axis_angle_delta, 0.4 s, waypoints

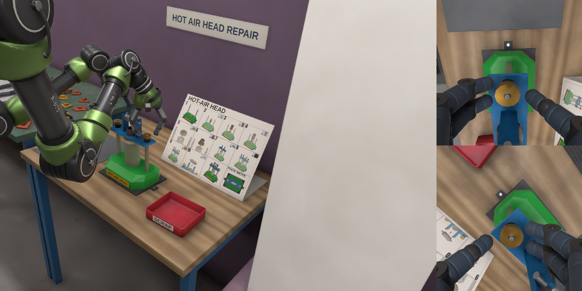R 525 -71 215, -1 0 -100, -80 60 0, 36, tips 0 -27 146, 12 26 146, -12 26 146. L 525 85 207, -1 0 -100, 99 -12 -1, 36, tips 0 27 145, 12 -26 146, -12 -26 146. Base. Camera -155 -822 706, 73 50 -46, 60 -79 10

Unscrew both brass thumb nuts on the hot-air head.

right position: 0.0 0.1 -1.1; rotation: 0.64 -0.24 0.73 0.2; gripper: 3.6; thumb: 0.0 0.0 0.0; index: 0.0 0.0 0.0; middle: 0.0 0.0 0.0
left position: 0.0 0.0 -0.2; rotation: -0.08 -0.81 0.58 0.1; gripper: 3.6; thumb: 0.0 0.1 0.0; index: 0.0 0.0 0.0; middle: 0.0 0.0 0.0
base: 0.0 0.0 0.0
